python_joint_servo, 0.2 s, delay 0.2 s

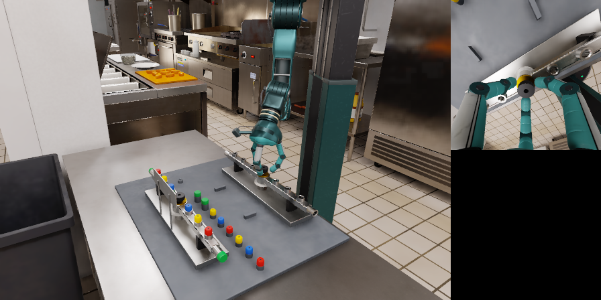R joints -74 6 120 -12 -87 -165, 206 349 107, 1 0 -100, -57 -82 -1, 37, tips 0 -27 152, 23 13 152, -23 13 152. Torso joints 637. Base. Camera 396 1237 571, -7 -91 -41, -100 7 0
arm.servo_j([-1.290, 0.099, 2.086, -0.211, -1.510, -2.880])
arm.gripper.move(0.037)
arm.move_thumb(0.000, -0.027, 0.152)
arm.move_index(0.023, 0.013, 0.152)
arm.move_middle(-0.023, 0.013, 0.152)
torso.move(0.637)
base.move(0.000, 0.000, 0.000)

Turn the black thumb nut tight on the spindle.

arm.servo_j([-1.253, 0.066, 2.124, -0.189, -1.508, -2.906])
arm.move_index(0.024, 0.013, 0.152)
